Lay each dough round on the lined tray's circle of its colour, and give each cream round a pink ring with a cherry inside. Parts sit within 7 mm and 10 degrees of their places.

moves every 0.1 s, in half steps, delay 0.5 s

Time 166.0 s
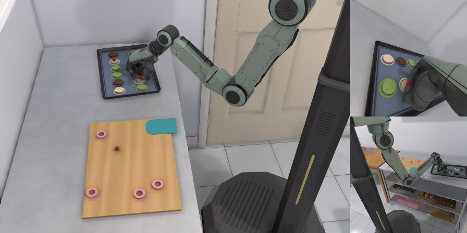C542 R460745590498600501409498541004t522538629i524570631m508552585r487549576e558723540

Rt500496501i499504500
Rt500494500i499509500m500500501r500500501
Rt500497500m500500503r500500502
Rt500498499i499504499m500500503r500500503
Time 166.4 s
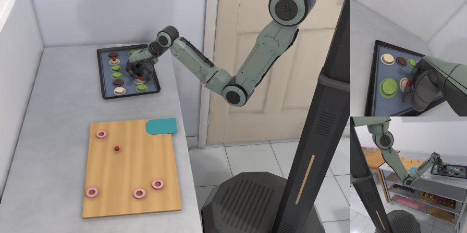C542 R460745590498600501409498541006t522537629i524571631m508552585r487549576e558723540

Rt500500499m500500503
R502496500t500501500i500499500
R502490500t500502500r500500501
R500482500
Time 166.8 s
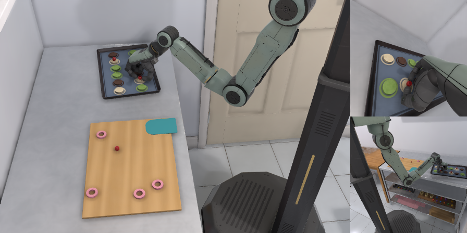C542 R460745590498600501409498541015t522532629i523579631m508552586r487549577e558723540

R499474496t501499500i500502500
R496470483i500502500
R494470467t500499500
R493476446500498500500
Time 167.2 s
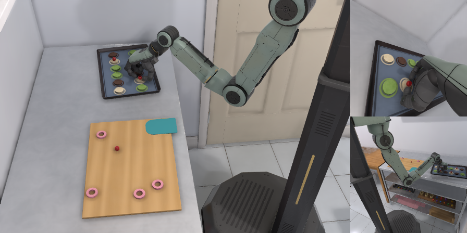C542 R460744590498600501409498541014t522532629i523579631m508552589r487549579e558723540

R490484428
R489490414
R486496404
R487500400
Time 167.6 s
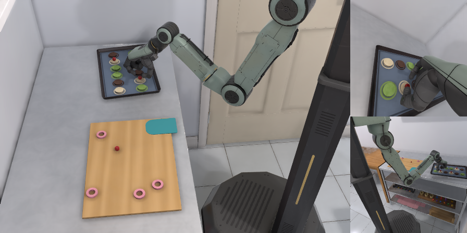C542 R459738586498600501409497541016t523532629i523581631m508552589r486548580e556722540

R485500401
R485500401
R487500400
R488502402
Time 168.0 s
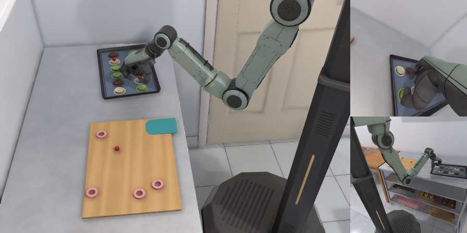C542 R457735567498600501409497541016t522532629i523581631m508552589r486548580e557723534

R486502403
R485500401498498500500
R485500401
R485500401500498500500
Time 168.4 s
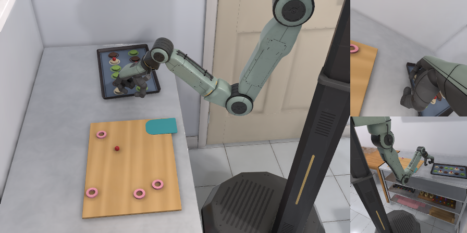C542 R454735545498600502409497541016t522532629i523581631m508552589r486548580e557724527

R486500403
R486500403
R486500403
R488502412
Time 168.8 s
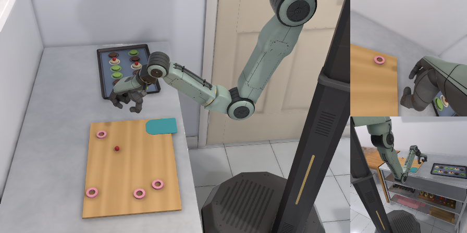C542 R451736522497600501408497540016t522532629i523581631m508552589r486548580e555724521

R492506426
R492508444498498500500
R494510460
R496512476
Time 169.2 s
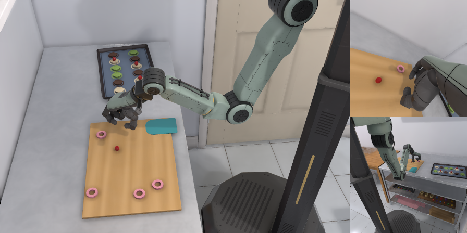C542 R448736500497600502408497540016t522532629i523581631m508552589r486548580e551721513

R499510488
R499506496
R500502500
hold
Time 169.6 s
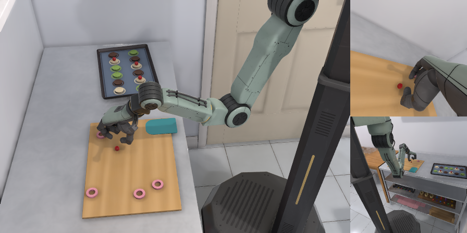C542 R446738487497600502408497539016t522532629i523581631m508552589r486548580e548720508

hold
R500518502
R500536502
R500534502
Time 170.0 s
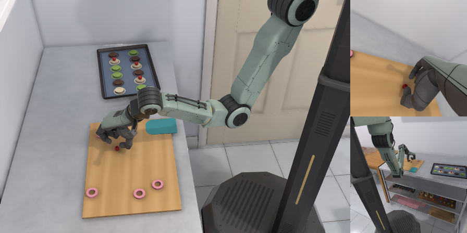C542 R446739485497600501408497539016t522532629i523581631m508552589r486548580e548720508

R500522500
hold
hold
Rt500502500i500498500
Rt500505500i500495500
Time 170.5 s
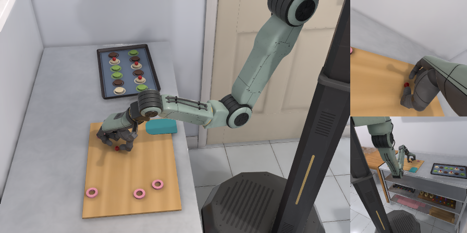C542 R446743485497600501408497539016t522532629i523581631m508552589r486548580e550720508

hold
Ri500495500
Ri500495500
Rt500501500
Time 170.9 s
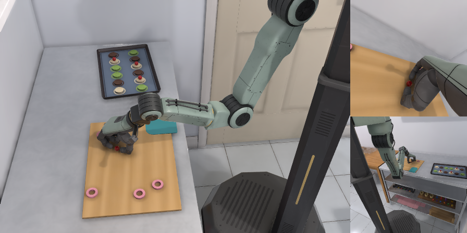C542 R446746485497600501408497539015t522532628i523581630m508552589r486548580e551721509

Rt500502500i500495500
Rt500503500i500496500
Rt500500501i500498500
Rt500499500i500500499m500500499r500500499
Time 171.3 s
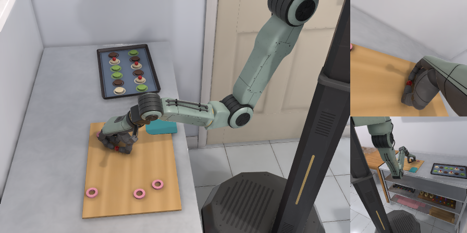C542 R446746485497600501408497539007t522537628i524574630m508552589r486548580e551721509

Rm500500498r500500498
R500498500t500501500i500498500m500500497r500500497
R500492500m500500497r500500497
R500482502t500502500
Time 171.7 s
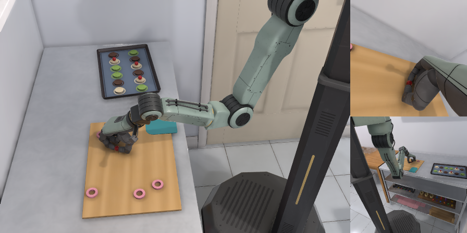C542 R446746485497600501408497539004t522538629i524571630m508552589r486548580e551721509

R499472504
R498466517
R498466533500500498500
R495472555
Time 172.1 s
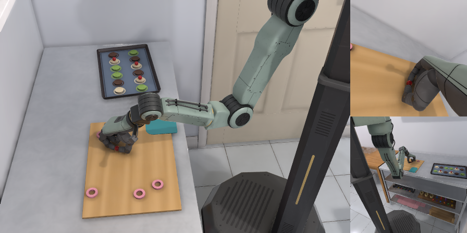C542 R446745485497600501408497539004t522538629i524570631m508552586r487549577e551721509

R494480576
R493490593
R493496601
R494500605
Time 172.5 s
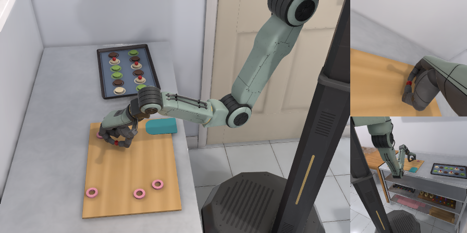C542 R446738489498600501408497539004t522538629i524570631m508552585r487549576e549720509

R494500605
R494500605
R492500605502502501500
R492500605
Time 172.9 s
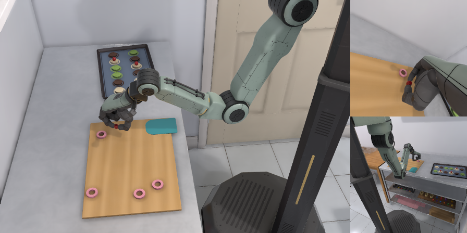C542 R444735509498600500408498539004t522538629i524570631m508552585r487549576e548721516

R494498605
R494500605
R493500603
R493502593
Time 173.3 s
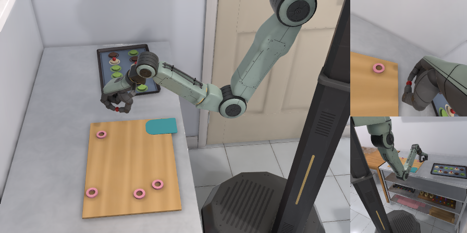C542 R443736530498600501408498539004t522538629i524570631m508552585r487549576e548721522

R495506578
R496510559
R498512542
R498514525
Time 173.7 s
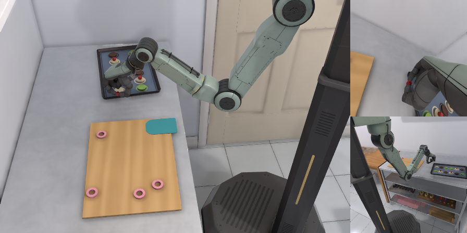C542 R440736556498600501408498539004t522538629i524570631m508552585r487549576e545720532

R499512513
R500508502
hold
hold
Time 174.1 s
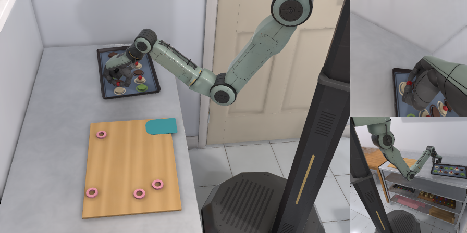C542 R439738570498600501408498539004t522538629i524570631m508552585r487549576e544718537

R500500500
R500502500
R500514500
R500526500
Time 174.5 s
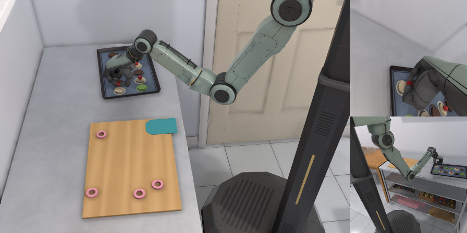C542 R439739572498600501408497540004t522538629i524570631m508552585r487549576e544718538

R500526500
R498518500t501502499
R500508500t500501500i500499500
Rt500499500i500501500
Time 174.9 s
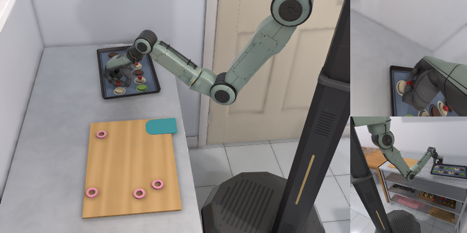C542 R439741572498600501408497540004t522538629i524570631m508552585r487549576e545719538

hold
Rt500499500i500501500
Rt500498500i500502500
Rt500496500i499504500
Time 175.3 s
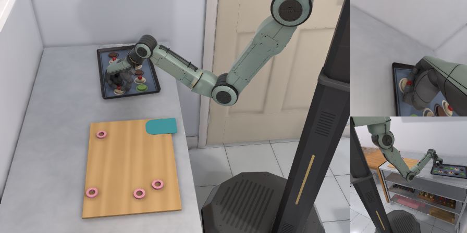C542 R439745572498600501408497540004t522538629i524570631m508552585r487549576e546719537

Rt500494501i499508500m500500501r500500501
Rt500497500m500500503r500500502
Rt500500499r500500503
Rm500500503
R500496500r500500502
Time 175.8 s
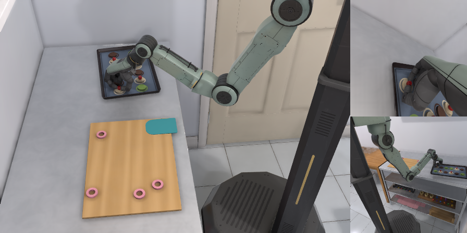C542 R439745572498600501408497540007t522536629i524572631m508552585r487549576e546719537

R500490500i500499499
R500482498
R499476496t501498501i500502500
R498472484t500495500i499506500
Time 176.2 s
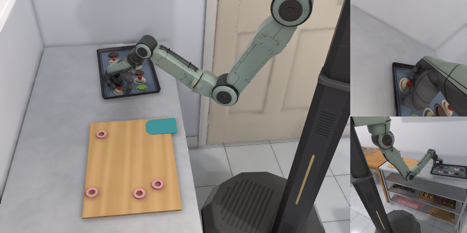C542 R439745572498600501408497540014t522533629i523580631m508552588r487548578e546719537

R494470468t500491502i499509500
R491476449t500493500i499507500
R491484430
R489490416
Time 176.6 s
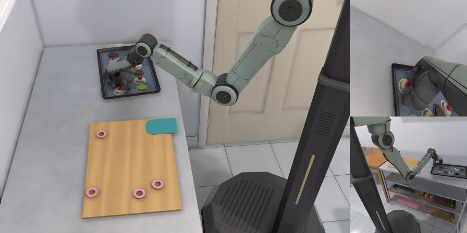C542 R439742571497600501408497540013t522533628i523579630m508552589r487548580e545719537

R487496408498498499500
R486500404
R486500404
R486500404
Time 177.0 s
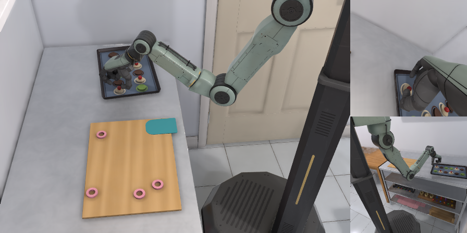C542 R438736563497600502408497540026t522525629i522588630m508552589r487548580e543718534

R486500404500498500500
R487500406
R487500406
R487502417
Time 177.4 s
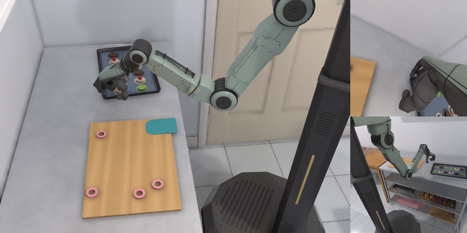C542 R435736542498600501408498539027t522524629i522589630m508552589r487548580e542718526

R490506428
R492508444
R494510460498498500500
R497512478
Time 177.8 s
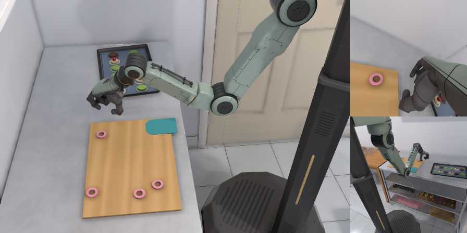C542 R432736520498600501408498538027t522524629i522589630m508552589r487548580e539717518

R498512492
R500506498
hold
hold
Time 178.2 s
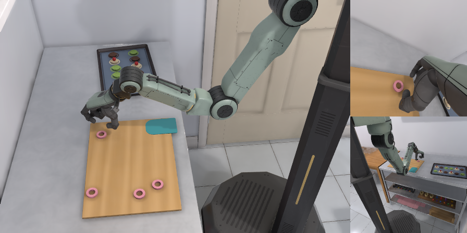C542 R430737506498600501408498538027t522524629i522589630m508552589r487548580e538716513

R500518500
R500536500
R502534500
R500522500
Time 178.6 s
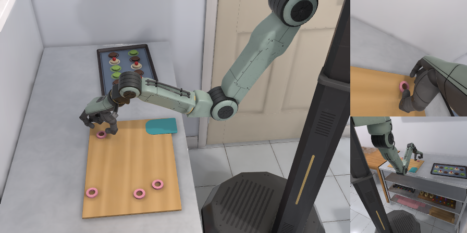C542 R430739503498600500407498538027t522524629i522589630m508552589r487548580e538716513

hold
hold
Rt500502500i500498500
Rt500505500i501495500
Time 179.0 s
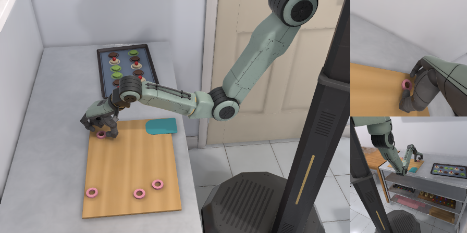C542 R430744503498600500407498538027t522524629i522589630m508552589r487548580e540717514

hold
Rt500504500i501495500
R500502500i500496500
Rt500502500i500496500
Rt500501500i500500501
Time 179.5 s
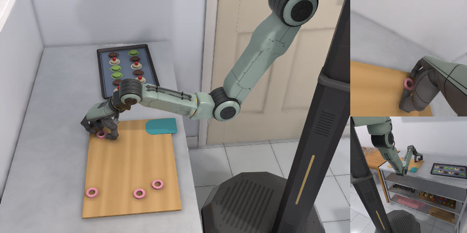C542 R430746503498600500407498538024t522526629i522586630m508552589r487548580e540717514

Rt500499500i500499500m500500499r500500499
Rm500500497r500500498
R500498500t500501500i500498500r500500497
R500492500m500500497
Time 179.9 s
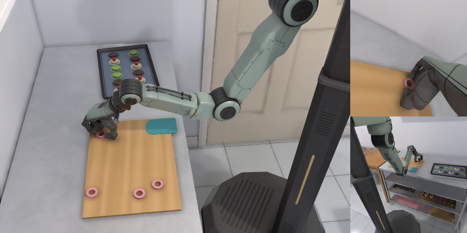C542 R430746503498600500407498538018t522530629i523581630m508552589r487548580e540717514

R500482502r500500498
R501474504t500502499
R500468516i500498499
R498464533
R500470556
R499480577
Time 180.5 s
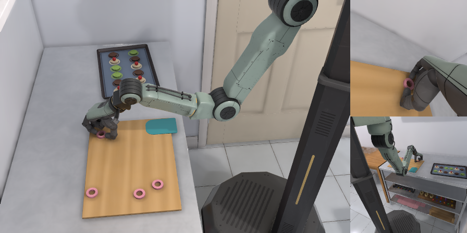C542 R430744503498600500407498538017t522530629i523580630m508552586r487548577e540717514

R499490593
R499496601502502500500
R500500605
R500500605
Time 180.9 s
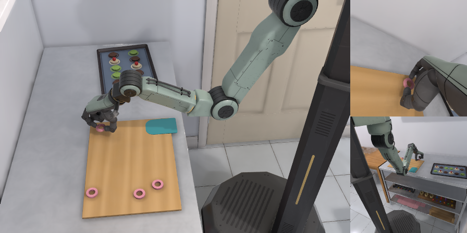C542 R430737509498600500407498538016t522531628i523580630m508552585r487548576e538716516

R500500605
R500500605
R500498605
R500498605
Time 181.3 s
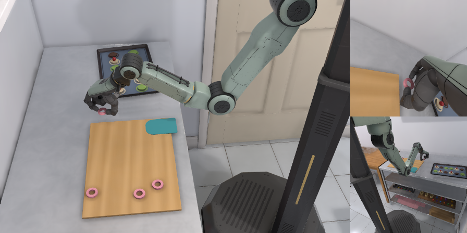C542 R430735530498600501408498538016t522531628i523580630m508552585r487548576e538716524

R500500605
R498500606500502502500
R500500605
R500500605
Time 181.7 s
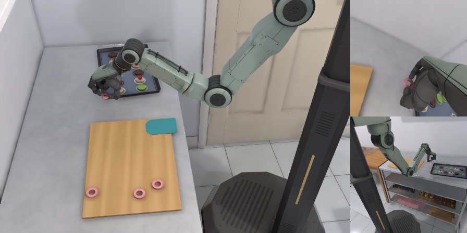C542 R429736551498600501408498538016t522531628i523580630m508552585r487548576e537715531

R500500605
R499498603
R500498605
R499500603
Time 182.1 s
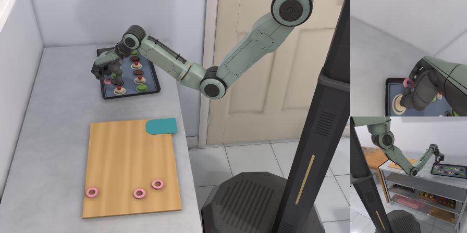C542 R429736578498600501408498539016t522531628i523580630m508552585r487548576e534712544

R499502593
R499504579
R501508560502502500500
R501510543
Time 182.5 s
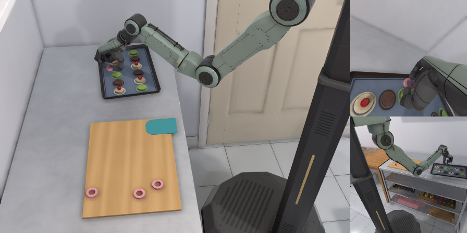C542 R428736601498600501408498539016t522531628i523580630m508552585r487548576e530705556

R498510525
R501510512
R501506504
hold
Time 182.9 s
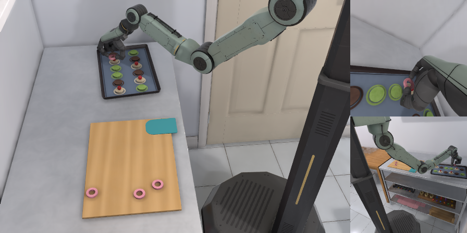C542 R428736621498600500408498539016t522531628i523580630m508552585r487548576e527698566

R500500498
hold
hold
R500508498
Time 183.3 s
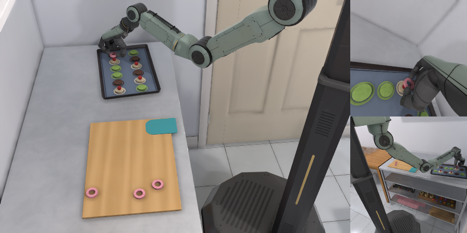C542 R428739627498600501408498540016t522531628i523580630m508552585r487548576e527697568

R500516498
R500520498
R500520500
R502520500
